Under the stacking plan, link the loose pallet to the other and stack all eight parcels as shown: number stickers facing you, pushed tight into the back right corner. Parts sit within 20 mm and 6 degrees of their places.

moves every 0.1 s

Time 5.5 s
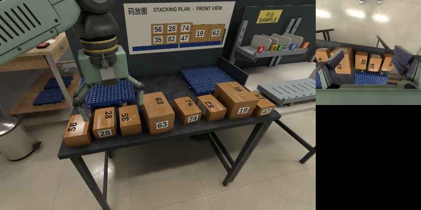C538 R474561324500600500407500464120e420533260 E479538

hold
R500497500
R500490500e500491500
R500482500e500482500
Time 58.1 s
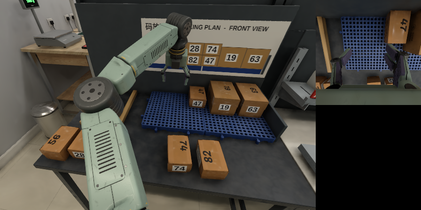C538 R519585407504597524599500486088e464556326 E499538

R460514467493500501500
R452517461492499501500
R450518458491499501500e455502469
R450518457491500501500e458498466
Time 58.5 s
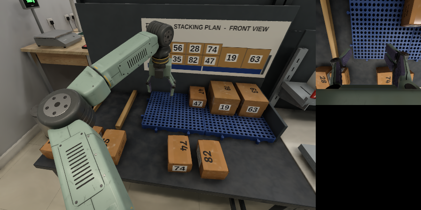C538 R501591392502599515599500487088e447558316 E499538

R449518457490500501500e461499464
R449519458490500501500e465495461
R449519458490499501500e468497461
R448518457490499502500e470501460
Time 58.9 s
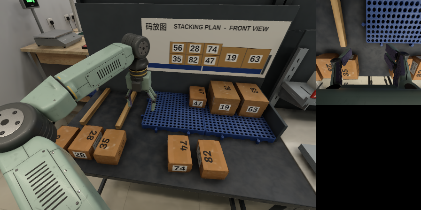C538 R481598375501600502599500487088e432557300 E499538

R449518457491500502500e474494458
R452518459491500501500e479491459
R455516462491500501500e482498464
R463513470493500501500
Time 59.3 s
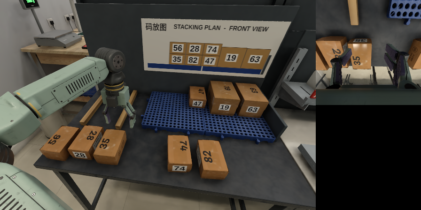C538 R461606358499600491599500488088e422556284 E499538

R475509480495500501500
R487505489
hold
hold
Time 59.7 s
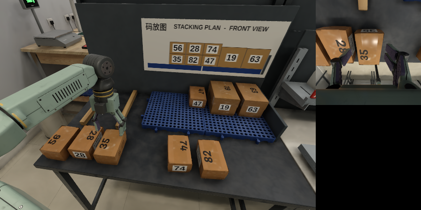C538 R454608352498599487599500487088e419557278 E499538

hold
hold
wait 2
R500509499
R501517498
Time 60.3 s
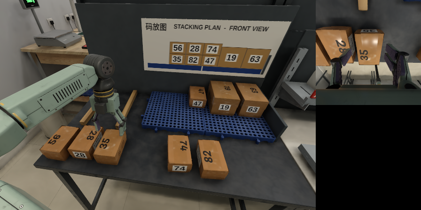C538 R454609352498599486599500487088e419558279 E499538

R501520499
R501517500
R500515500500499500500
R500514500
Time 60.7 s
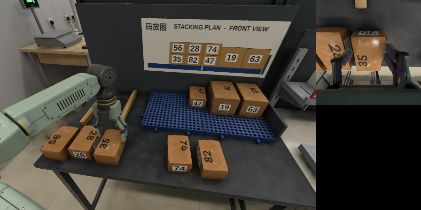C538 R455617352498599486599500488088e418561279 E499538

R500514500
R500513500
R500508500
hold
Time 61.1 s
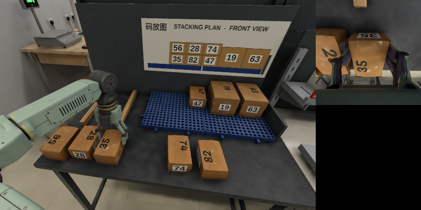C538 R455621352498599486599500488088e418563279 E499538

hold
R500500500500500500492
hold
hold
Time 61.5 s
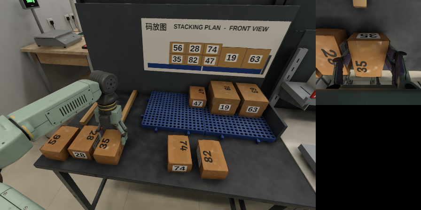C538 R455622352498599486599500488082e418563279 E499538

hold
hold
R500500500500500500497
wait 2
R500486500
R500471500500501500500
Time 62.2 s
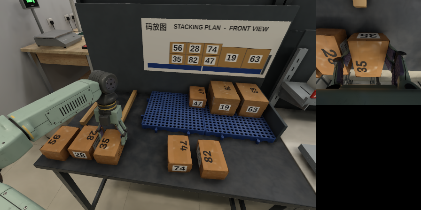C538 R455620352498599486599500488082e418563279 E499538

R502456503500505500500
R506453508500511500500
R512460517500522500500
R517472525500532500500e518483527
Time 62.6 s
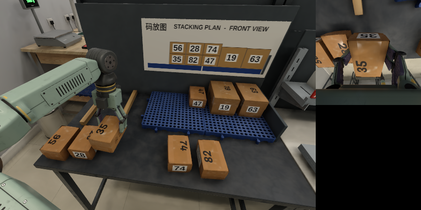C538 R457603355496599487596500472081e422555282 E499538

R520486530500539500500e521485530
R521497531500540501500e519495530
R522502532500542501500e519502532
R522503532500542500500
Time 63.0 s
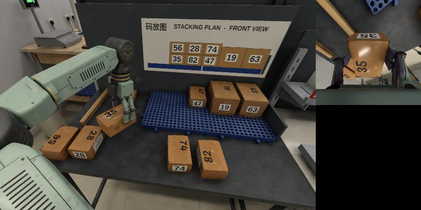C538 R466599368489599491567500425082e430552295 E499538

R522504532500542500500
R522504532500542500500
R521503531500542500500
R521503531501541500500
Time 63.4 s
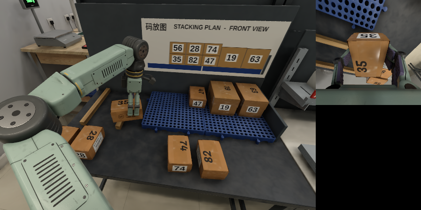C538 R474601381486599497512499401082e437555306 E499538

R522503531501541500500
R523503533501542500500
R522503532500541500500
R522503532500542500500
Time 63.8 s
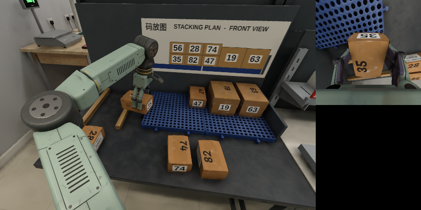C538 R482602393487599505462500407082e445558315 E499538

R522503532501542500500
R522503532501542500500
R522503531501542500500
R522504531501542500500
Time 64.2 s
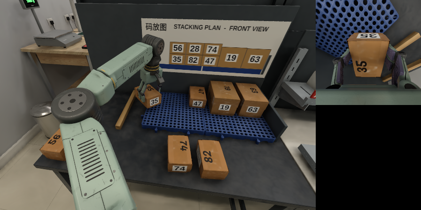C538 R492604407493599511413500451082e454561322 E499538

R522505531501542500500
R521507530501539500500
R517510525501532500500
R512513518501524500500
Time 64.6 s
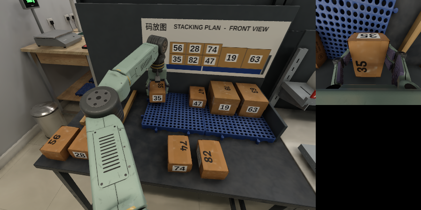C538 R501607419501599513400500503082e466564329 E499538

R506509510501513500500
hold
hold
hold
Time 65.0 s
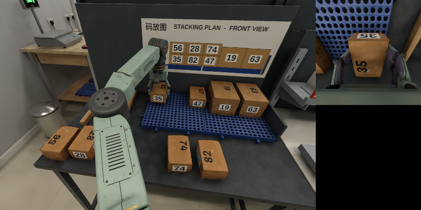C538 R502610422502599513401500515082e469565331 E499538

R501506505
R501512510
R502515511
R501512507500500500506
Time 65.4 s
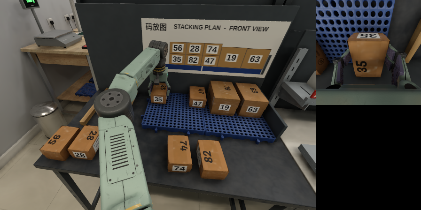C538 R503613425502599513401500514081e472567332 E499538

R501506503
R500502501
hold
hold
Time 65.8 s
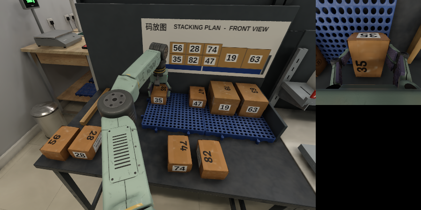C538 R503615426502599513401500514088e473568333 E499538

hold
R500487498
R500473496
R499460495
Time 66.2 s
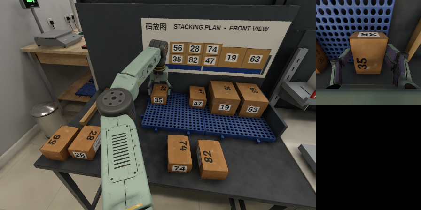C538 R503610425502599514401500514088e473566332 E499538

R499457494
R500455493
R501455490
R504457483499500501500
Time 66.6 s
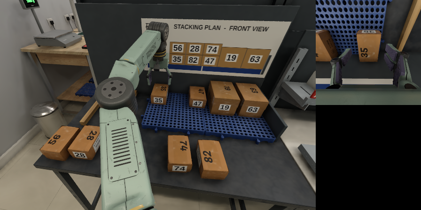C538 R503592422502599514401500514088e475557331 E499538

R509464474497499501500
R517479461495499501500
R524495452494499500500
R528510446493499500500
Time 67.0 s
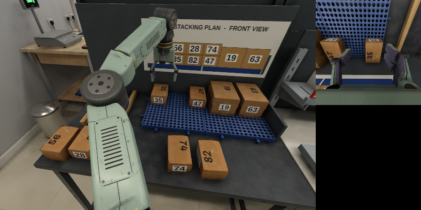C538 R509583407501600509401500513088e469551326 E499538

R529517445492499500500
R530520443491499501500
R531521442491499501507e487501494
R531521443491498500500e491499495
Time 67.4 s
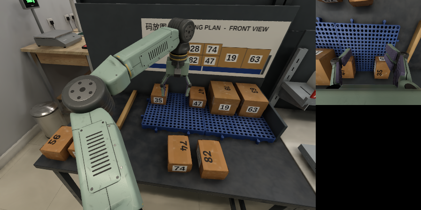C538 R521590385499600499401499512088e461553323 E499538

R531521443491498500505e493500496
R531521443491499500500
R531521443491499500500
R531521443491499500500
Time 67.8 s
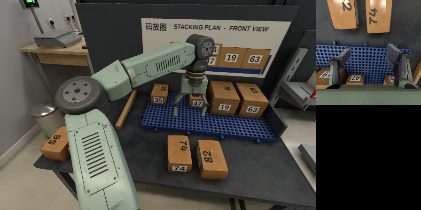C538 R534598362499599488400500509093e459553322 E499538

R530520444492498500500
R530520445492499500500
R528518449492499500500
R522514460493499500503
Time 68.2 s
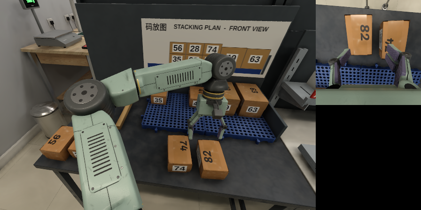C538 R545605340498598478400500508093e461556325 E499538

R516511471495499500503e507502504
R509506485497499500503
hold
hold
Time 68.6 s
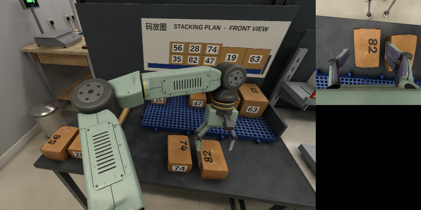C538 R549608333498597474400499506096e464556326 E499538

hold
hold
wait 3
R501511499
R503522499
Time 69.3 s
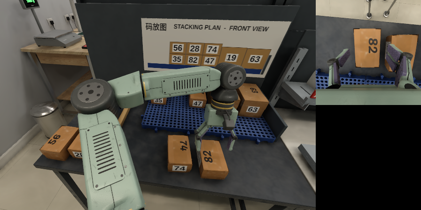C538 R549609333498597474400500506096e463557326 E499538

R503529499
R501528501
R500526500
R500522500
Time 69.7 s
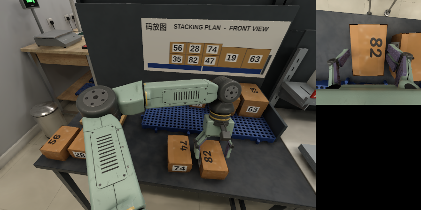C538 R550619333498596474400500506096e463563328 E499538

R500513500
R500505500
hold
R500500500500500500484
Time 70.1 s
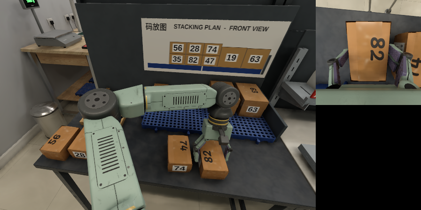C538 R550624332498597474400500506096e463565328 E499538

hold
hold
hold
hold
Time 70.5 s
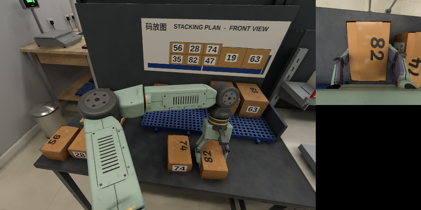C538 R550624332498596474400500506082e463565328 E499538

hold
R500486500
R500471501
R499457502501499499500
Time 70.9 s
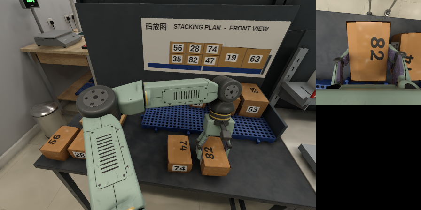C538 R550617333498597474400500506082e464562328 E499538

R498452504500496500500
R497451513500486500500e498473491
R496456524500476500500e496474489
R492471534500467500500e492481489
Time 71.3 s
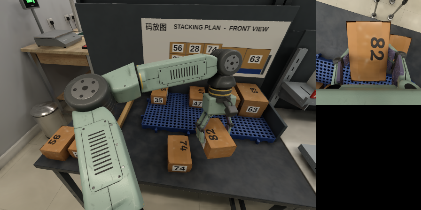C538 R549600338503597475401500488082e462552324 E499538

R491485540500462500500e490488490
R490494543500458500500e490491491
R491497543500458500500e491500495
R491499543500458500500e492506498
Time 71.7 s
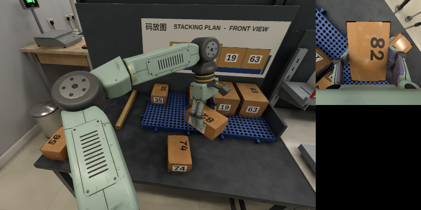C538 R545596357517597481427499431082e459549321 E499538

R490499543500458500500
R490498544501458500500e495500497
R490497543501458500500e498504500
R491499543501459500500e501502501
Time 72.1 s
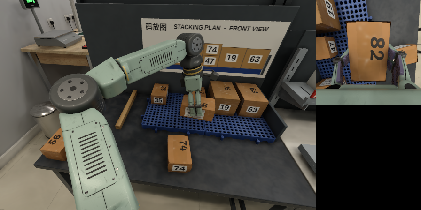C538 R541595375525597494479499402082e457550321 E499538

R491499543501459500500
R491497542501459500500e506498503
R490497543501458500500e508502505
R490499543501458500500
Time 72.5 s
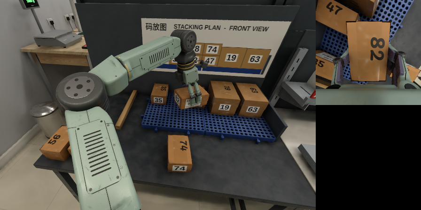C538 R536594392524597509537499407082e460550322 E499538

R489499543501458500500
R490497543501458500500e519498509
R490498542501459500500e523503512
R490504542500459500500e528504513
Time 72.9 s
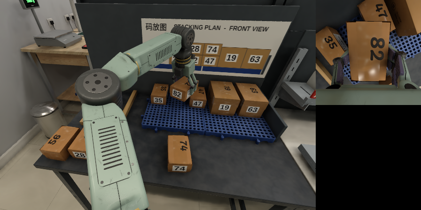C538 R532594410515597521583499445082e468550325 E499538

R491511540501460500500
R493525533501468501500
R495538524501476501500
R497540513500487500500
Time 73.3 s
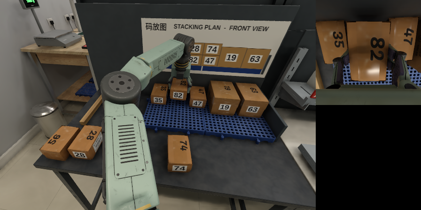C538 R529605422504597525599500484082e478554330 E499538

R499532505501495500500
R500518501
hold
R500500499500500500500
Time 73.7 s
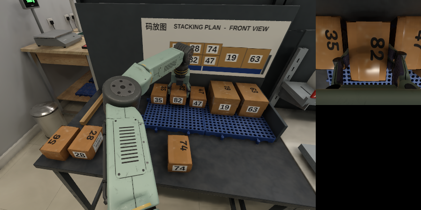C538 R529612423504597526599500486082e477557331 E499538

R500500499
R500501500
R501506505
R502512510
